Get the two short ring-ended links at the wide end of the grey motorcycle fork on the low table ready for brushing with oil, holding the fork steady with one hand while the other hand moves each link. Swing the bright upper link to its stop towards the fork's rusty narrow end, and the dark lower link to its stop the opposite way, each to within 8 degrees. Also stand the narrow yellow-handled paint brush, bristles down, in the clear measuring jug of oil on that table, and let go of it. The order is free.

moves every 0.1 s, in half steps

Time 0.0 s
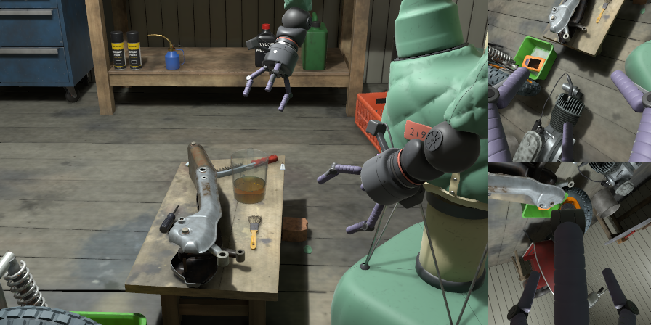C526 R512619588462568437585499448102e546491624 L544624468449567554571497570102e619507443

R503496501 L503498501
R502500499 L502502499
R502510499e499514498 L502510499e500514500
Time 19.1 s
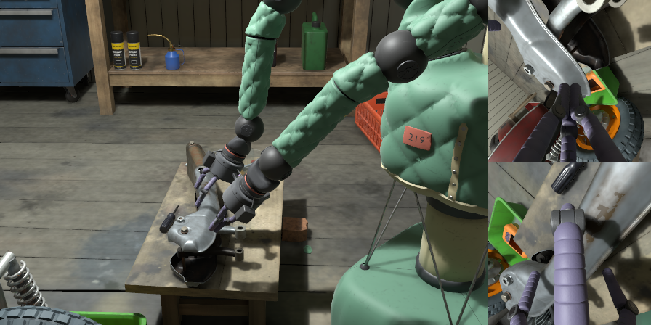C526 R473690583450586494534526591102e524553597 L479682537440578517575562478002e575571512

R563428496499500503460 L448506485502490506500
R591442484499500513460 L472522495
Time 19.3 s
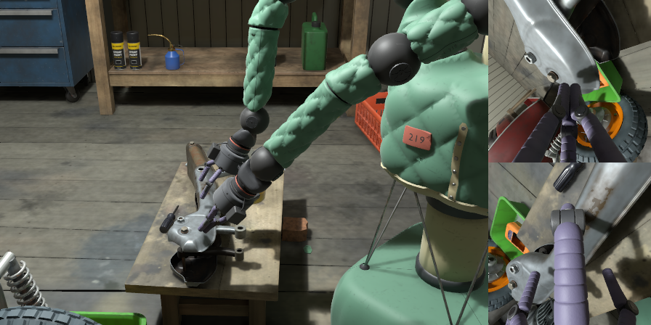C526 R477684583450586494534526591102e526546598 L474682535438577516575564481002e572573512

R609468471497500524460 L489524498
R617504458495500532460 L500516500
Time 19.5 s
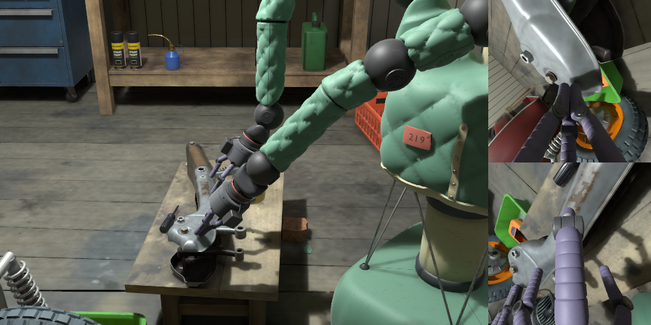C526 R485680582445583494532528590085e529543599 L472684535438577515575564482002e571576513

R612534447493500536460 L503508501
R602560440493500536460
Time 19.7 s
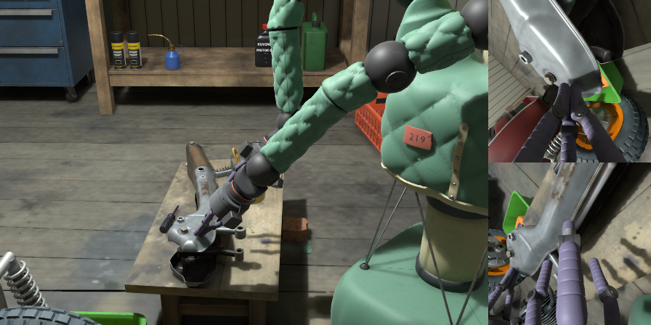C526 R495682578437577493529532590058e532549599 L472684535438577515574564482002e571576513

R588574437493500536460
R570580435495500535460e553650461
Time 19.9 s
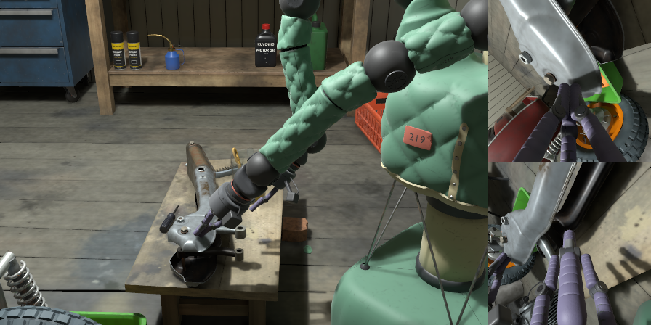C526 R502689572429570491526537589026e535561597 L472684535438577515575564482002e571576512

R553582437494502533474e561650451
R529576436495500528500e549632447
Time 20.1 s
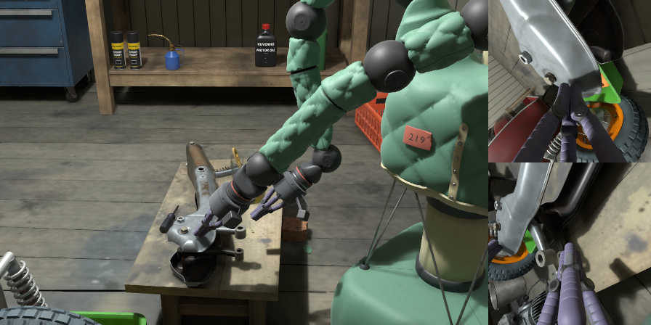C526 R507696567423563491522540589002e540574593 L472684535438577515575564482002e571576512

R506568438496500522500
R493548454497500514500
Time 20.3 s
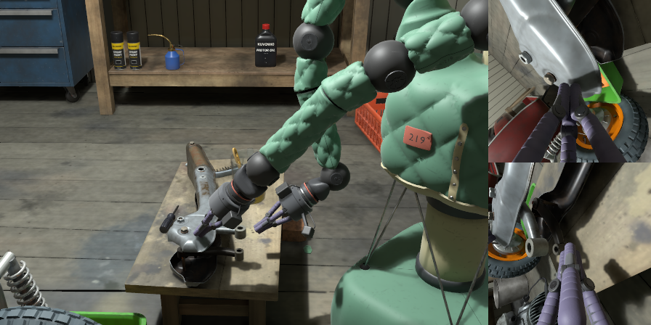C526 R508702562418557490519543588002e543584589 L472684535438577515575564482002e571576512

R495526472
hold
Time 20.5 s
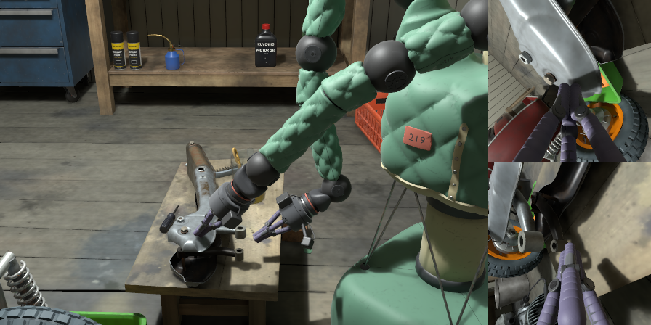C526 R508705559417555490518544588002e544589585 L472684535438577515575564482002e571576512

hold
hold
hold
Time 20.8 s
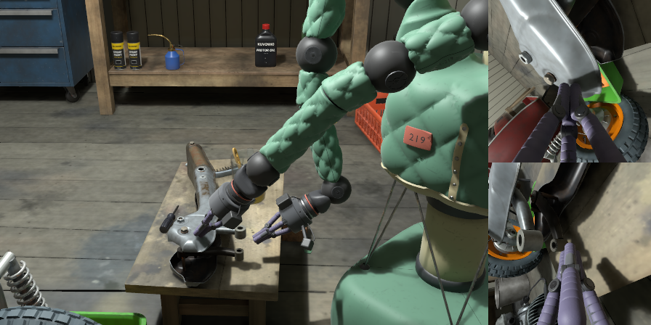C526 R508706558417555490518544588002e544589585 L472684535438577515575564482002e571576512

hold
R478508503
R457520505501498502500
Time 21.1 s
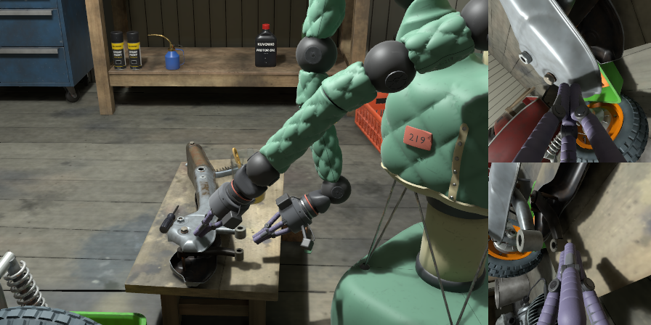C526 R507706558417555490518544588002e544589585 L472684535438577515575564482002e571576512

R442530504
R444534497500498500500
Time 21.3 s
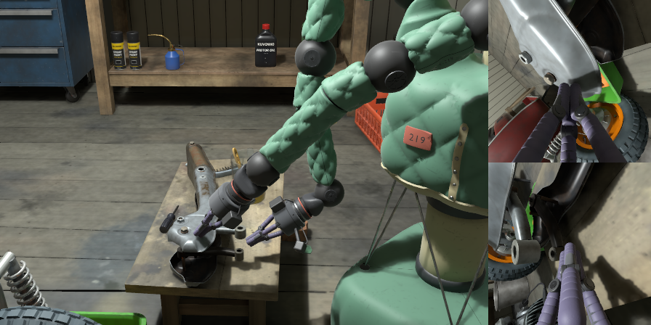C526 R502709559417554489517544588002e544591585 L472684535438577515575564482002e571576512

R449530493
R457524491
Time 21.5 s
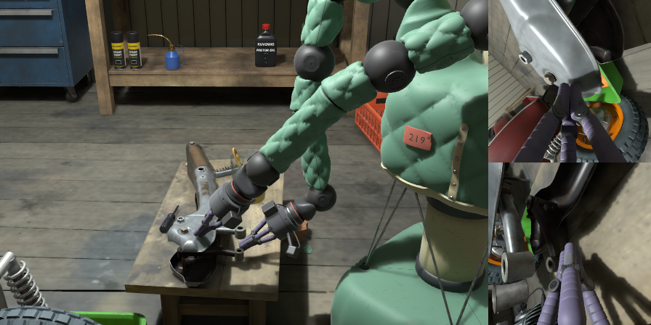C526 R497712558417554489517544588002e543594584 L472684535438577515575564482002e571576512

R477514477498498501500
R492504460498498504500
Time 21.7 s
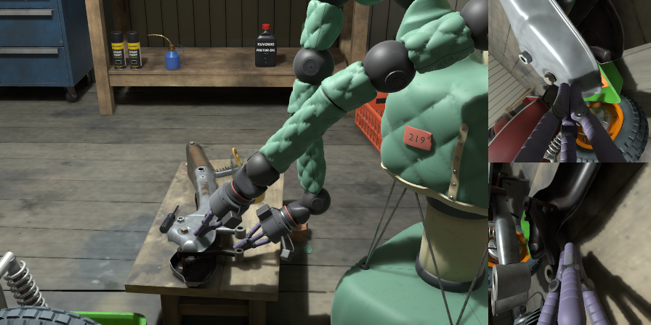C526 R494714557417554489517545588002e543595582 L472684535438577515575564482002e571576512

R501496441498496508500
R497492429500494510500
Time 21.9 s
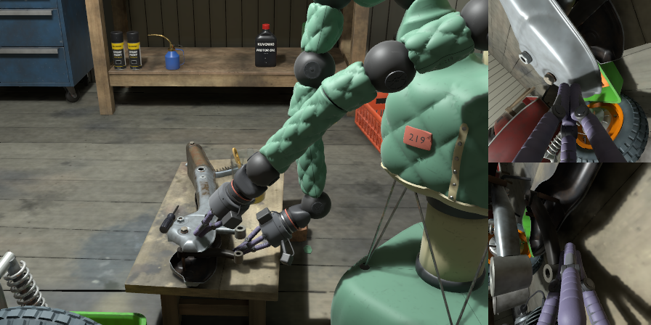C526 R494714553416553488516545588002e543597579 L472684535438577515575564482002e571576512

R490490422499492513500
R481490419497492514500
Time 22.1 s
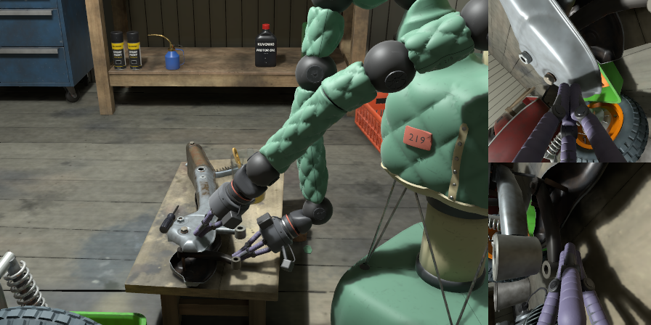C526 R494714547415550487513546588002e544598575 L472684535438577515575564482002e571576512

R470490421497492514500
R463492426497492514500
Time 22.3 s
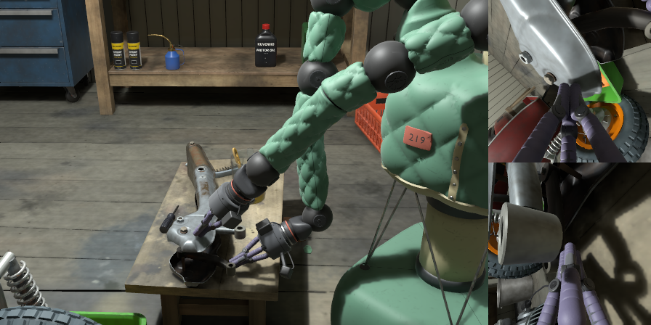C526 R492714541413547484509547588002e544600570 L472684535438577515574564482002e571576513

R459492433496492512500
R456494440496492512500
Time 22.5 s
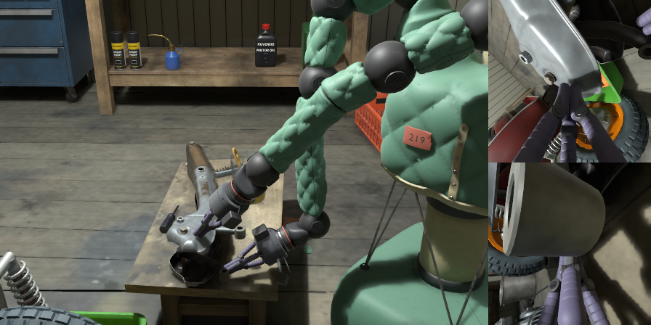C526 R488713535412543482506548588002e545602567 L472684535438577515574564482002e571576513

R457494452497494509500
R461494461498494508500
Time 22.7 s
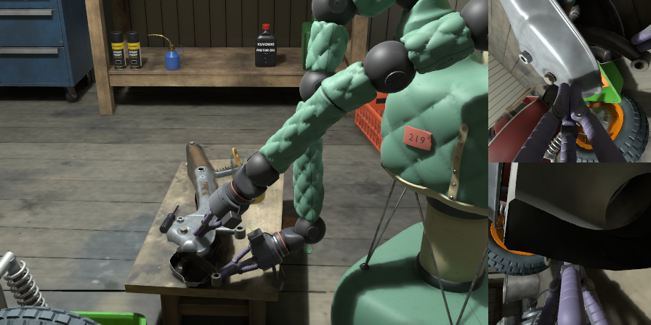C526 R485713530411540480502549587002e545604564 L472684535438577515574564482002e571576513

R469494473499496506500
R476494480499498506500
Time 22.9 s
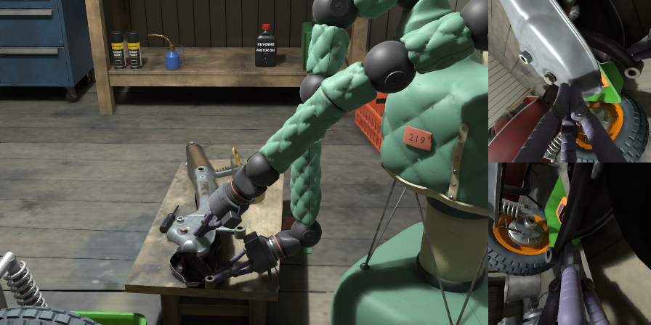C526 R482713528410539479501549587002e545605563 L472684535438577515574564482002e571576513

R484496487
hold
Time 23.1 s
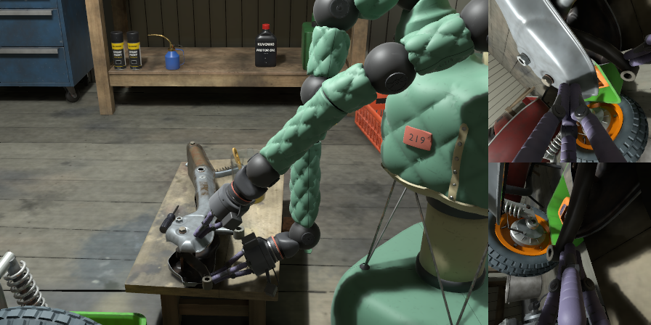C526 R481713526410538479500549587002e546606562 L472685535438577515574564482002e571577513

R493496497
hold
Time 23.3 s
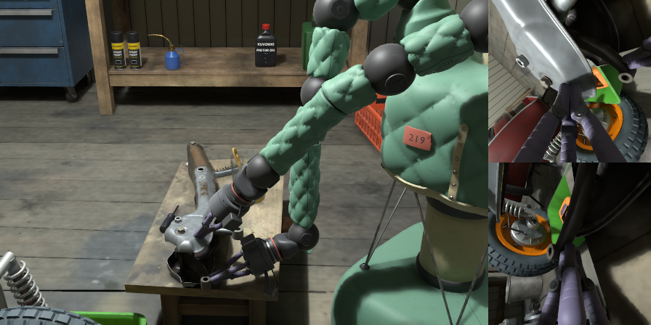C526 R480713526410537479500549587002e546606561 L472686535438577515574564482002e571577513

hold
R512490504 L504490499
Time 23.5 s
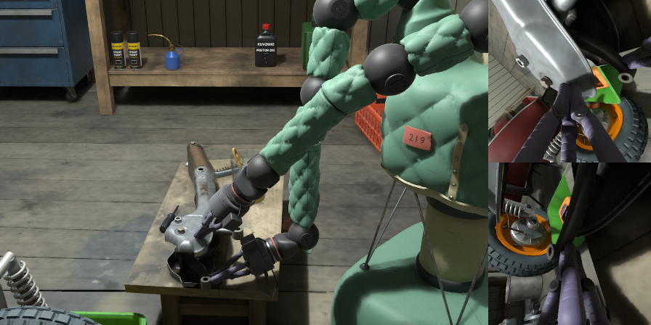C526 R480713526410537479500549587002e546606561 L472686535438577515574564482002e571577513

R532482507 L504480499
R559474515 L508458497
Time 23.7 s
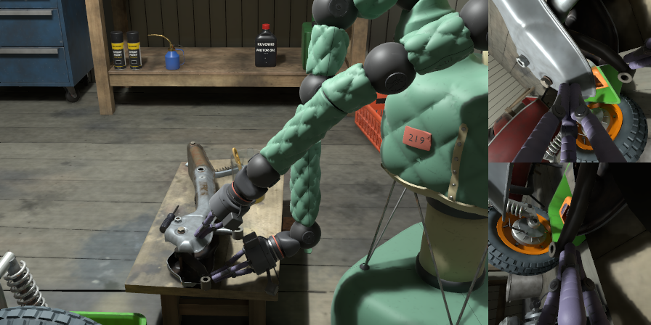C526 R483712527410537478499549587002e545605562 L472685535438577515574564482002e571577513

R580466521 L514434493500500500540
R588460522 L525420487500500500540
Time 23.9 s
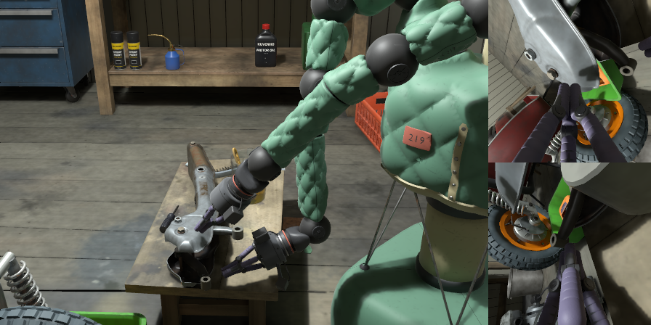C526 R490709528410538478500549587002e545602563 L473679534438577515574564482002e572572512

R587456520 L534410482500500500540
R584454520501500502540 L540408477500500500540
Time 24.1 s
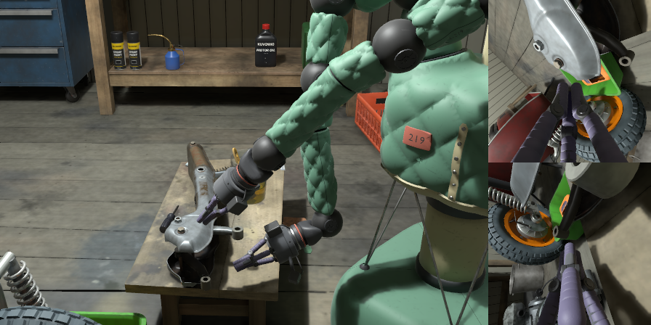C526 R497705530410538478500549587002e546599565 L476672533437577515574564482012e574565511

R578454519501500502540 L547404473500500500540
R576456518500500500540 L552402469500500500540
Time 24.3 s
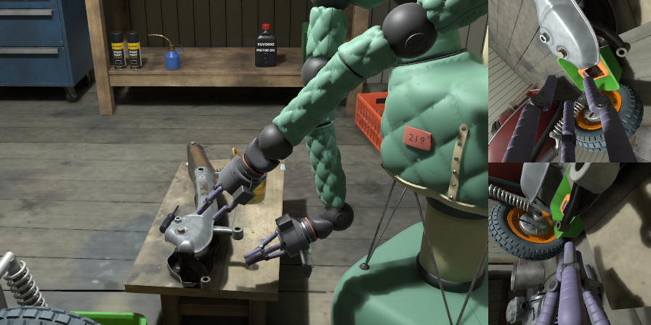C526 R504702532410538478499549587011e546596567 L480664531437576515574564482050e577558509

R561464514498500501540 L548414472500500500540
R546472510498500501540 L539432476500500500540
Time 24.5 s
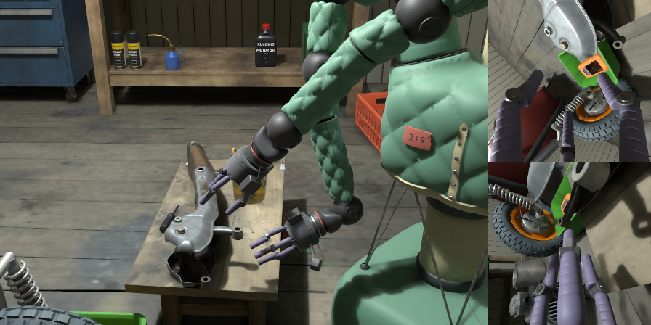C526 R509699533410538478499549587043e547593568 L484657528437576515574565482083e582550506

R526482506499500503540e515494507 L526458485
R512490504501500502540 L514478493
